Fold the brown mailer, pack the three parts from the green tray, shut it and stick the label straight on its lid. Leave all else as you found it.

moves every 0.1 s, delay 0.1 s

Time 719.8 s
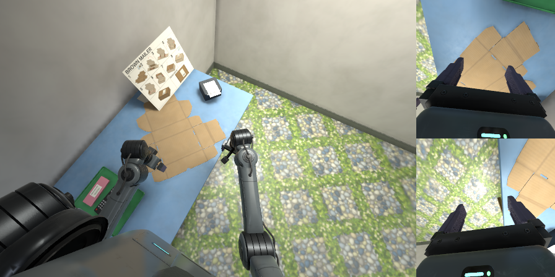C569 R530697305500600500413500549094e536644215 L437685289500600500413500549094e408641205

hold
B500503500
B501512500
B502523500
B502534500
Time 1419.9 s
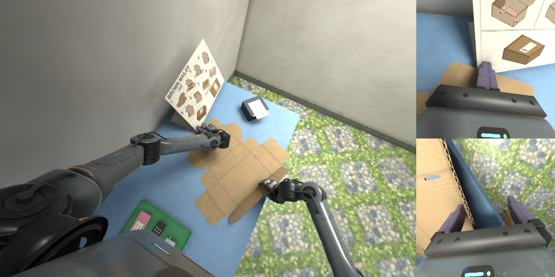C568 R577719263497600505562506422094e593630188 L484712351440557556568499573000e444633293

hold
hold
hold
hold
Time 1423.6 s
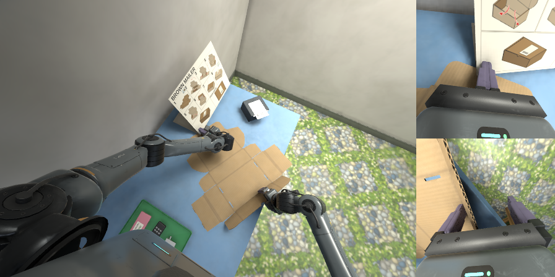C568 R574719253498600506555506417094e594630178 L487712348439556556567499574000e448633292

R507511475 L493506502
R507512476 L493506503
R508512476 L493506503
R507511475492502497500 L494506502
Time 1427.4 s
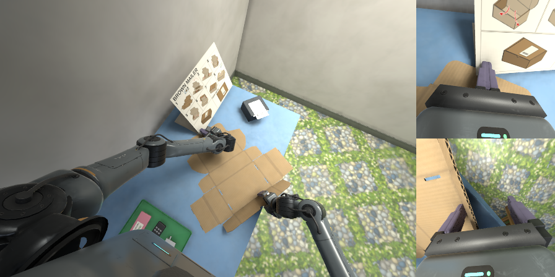C568 R573719249497600505553506416094e595629175 L489712347439556556568499574000e450633291

R508511482 L488506505
L488506506
L487506506
hold
L486506507
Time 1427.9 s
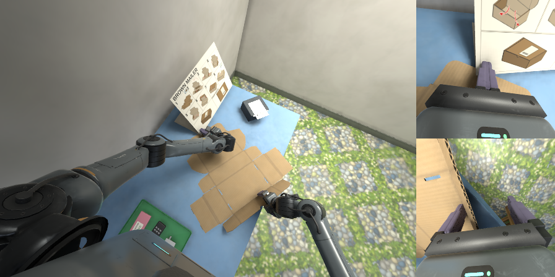C568 R572719249497600505553506416094e594629175 L489712347439556556568499574000e449633291

R508512482
L485506507
L485506508
hold
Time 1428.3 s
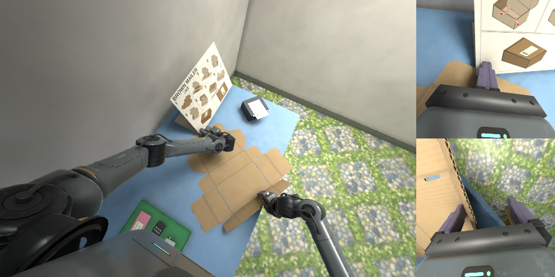C568 R572719249497600506553506416094e594629175 L489712347440556556568499573000e449633292

hold
L484506508
hold
hold
hold
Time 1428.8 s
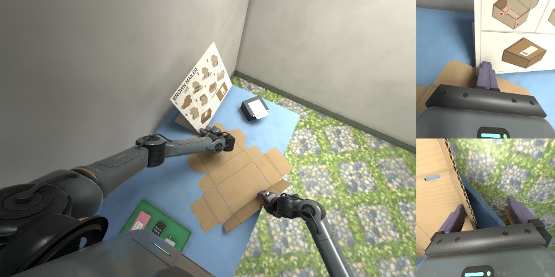C568 R572719249497600506553506416094e594629175 L489712347440556556568499573000e449633292

hold
hold
hold
hold
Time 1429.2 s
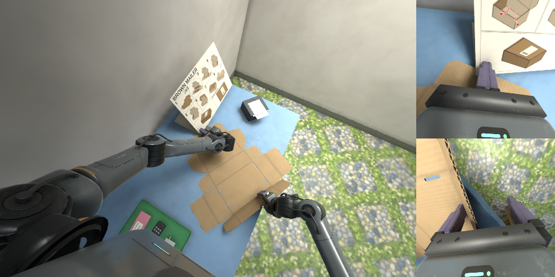C568 R572719249497600506553506416094e594629175 L489712347440556556568499573000e449633292

hold
hold
hold
hold
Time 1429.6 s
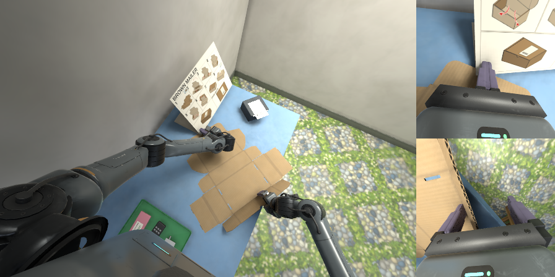C568 R572719249497600506553506416094e594629175 L489712347440556556568499573000e449633292

hold
hold
hold
hold
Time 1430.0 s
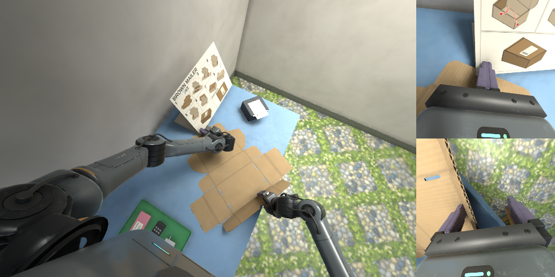C568 R572719249497600506553506416094e594629175 L489712347440556556568499573000e449633292

hold
hold
hold
hold
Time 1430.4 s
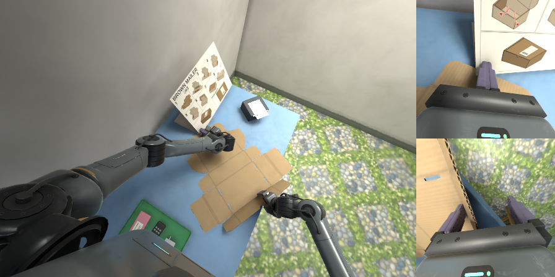C568 R572719249497600506553506416094e594629175 L489712347440556556568499573000e449633292

hold
hold
hold
hold
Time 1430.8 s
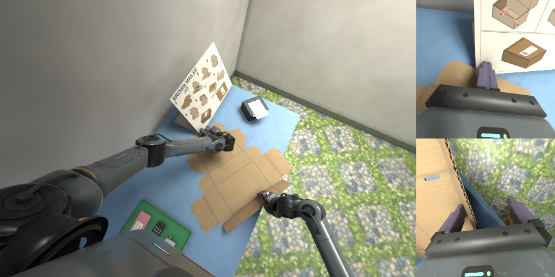C568 R572719249497600506553506416094e594629175 L489712348440556556568499573000e449633292

hold
hold
hold
hold
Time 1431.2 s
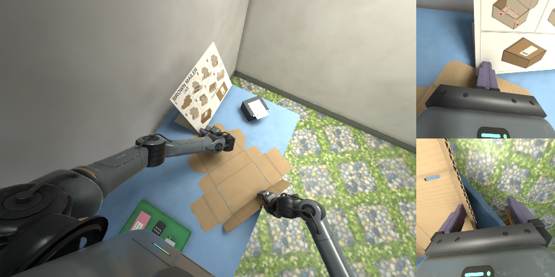C568 R572719249497600506553506416094e594629175 L489712348440556556568499573000e449633292

hold
hold
hold
hold
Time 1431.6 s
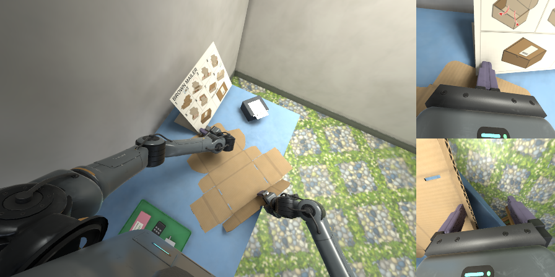C568 R572719249497600506553506416094e594629175 L489712348440556556568499573000e449633292

hold
hold
hold
hold
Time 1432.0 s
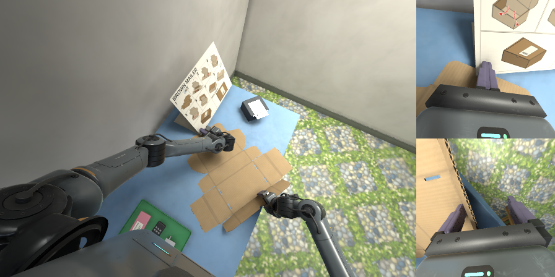C568 R572719249497600506553506416094e594629175 L489712348440556556568499573000e449633292

hold
hold
hold
hold
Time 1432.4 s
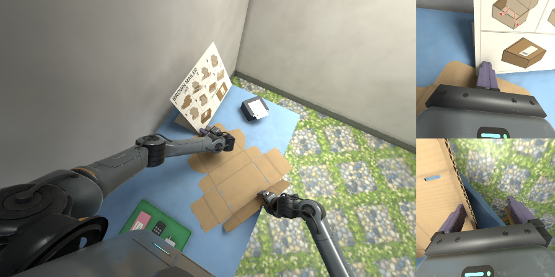C568 R572719249497600506553506416094e594629175 L489712348440556556568499573000e449633292

hold
hold
hold
hold
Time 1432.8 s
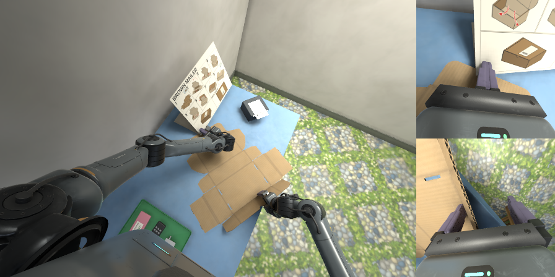C568 R572719249497600506553506416094e594629175 L489712348440556556568499573000e449633292

hold
hold
hold
hold
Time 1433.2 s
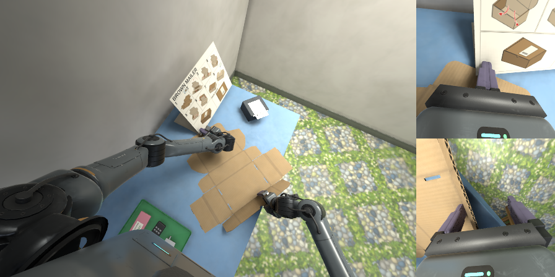C568 R572719249497600506553506416094e594629175 L489712348440556556568499573000e449633292

hold
hold
hold
hold
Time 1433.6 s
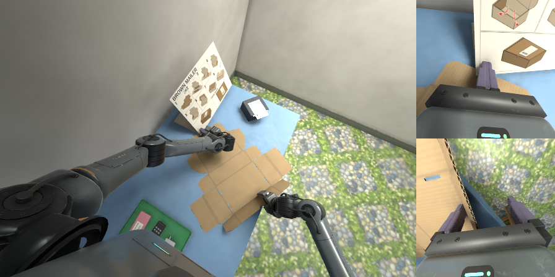C568 R572719249497600506553506416094e594629175 L489712348440556556568499573000e449633292

hold
hold
hold
hold
